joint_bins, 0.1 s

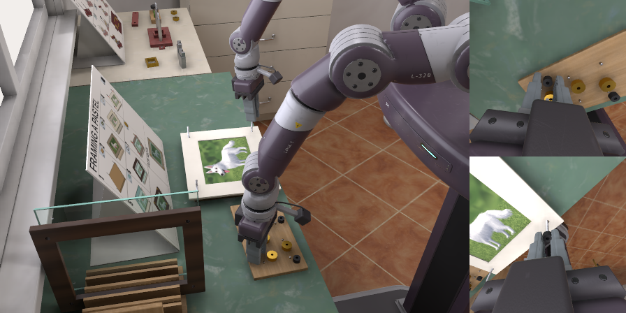R joints 36 34 52 68 0 34 0, 362 -408 87, -11 8 -99, -59 -80 0, 14. L joints -22 56 32 69 0 23 -15, 462 30 28, 0 0 -100, -60 -80 0, 23. Torso joints 803. Base. Camera 651 644 792, -17 -77 -62, -98 21 1

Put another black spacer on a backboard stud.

128 130 128 126 128 127 128 0 128 128 128 128 128 128 128 62 128 128 128 128
